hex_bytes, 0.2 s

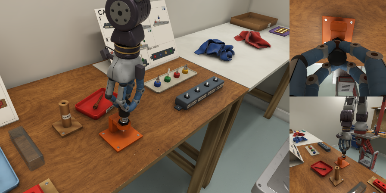R -25 369 491, 0 100 1, 64 0 77, 4, tips 20 -10 145, 18 10 145, -18 5 145, -18 -2 144. Camera 500, 4 57 82, 100 -8 0

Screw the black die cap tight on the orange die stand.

7FF7FB80180B808826FFF800800800800800800800800800800800800
